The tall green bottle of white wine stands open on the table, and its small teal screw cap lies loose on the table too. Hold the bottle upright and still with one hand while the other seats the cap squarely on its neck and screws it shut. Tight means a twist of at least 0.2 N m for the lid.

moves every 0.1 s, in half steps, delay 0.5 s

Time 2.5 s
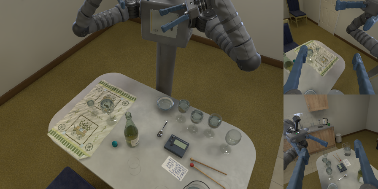C549 R494594472558514420419497441124e404649515 L521614463408539502500496600124e625650428

hold
R496510491502502502500 L499508494
R489526478504502501493 L496520482
R480550455511506504500 L494538466500502498500
R469572437515508505496 L491554453
R464586424520510506500 L491564443499504496500
R462592421520510506496 L488570439
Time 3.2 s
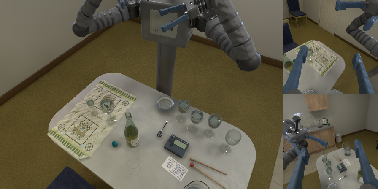C549 R493595471557515419419497442121e404649515 L521615462408539502500496600124e625651429

R461594419520512506500 L488572437499504496500
R461594419520512508495e501538514 L488572437
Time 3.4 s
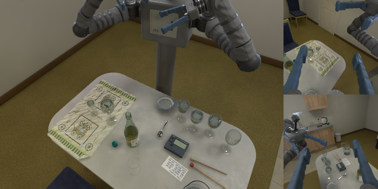C549 R492598468556517419418498442117e404652516 L520617460408540502500496600124e627654429

R462594421520512508500e504532507 L490570437497502497500
R459594419520512508496 L490570437497502497500
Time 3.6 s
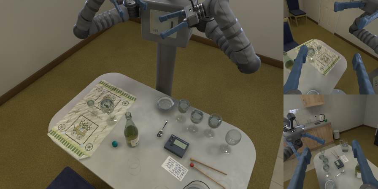C549 R488607460553524419416500445109e403657518 L519624454409541503502496600124e629659431

R460594421520512508500 L490570437
R459592419520512508495 L488572437500504498500
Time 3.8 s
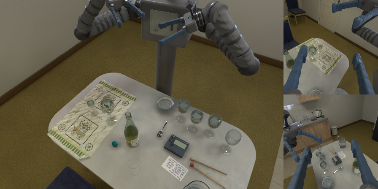C549 R485616453550530419414502448105e403661520 L518630449409542504503496600124e632664434

R462594421520512506500 L488572437500504498500
R462594421520512506496 L488572437499504496500
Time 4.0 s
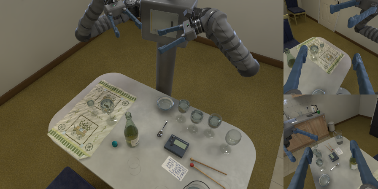C549 R482622447547535419413503450104e403664521 L517635444409542505504497600124e633668436

R462594421520512506500 L488570437e494530510
R462592421520512508495 L490572437499502496500
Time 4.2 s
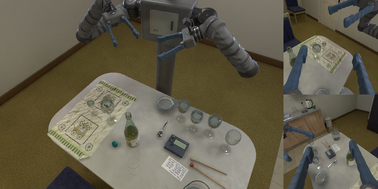C549 R478632438543542420411504454096e403666522 L516643437410543505505498600124e635672438

R461592419520512508500 L490570437
R460592421520512508496 L490572437499502496500
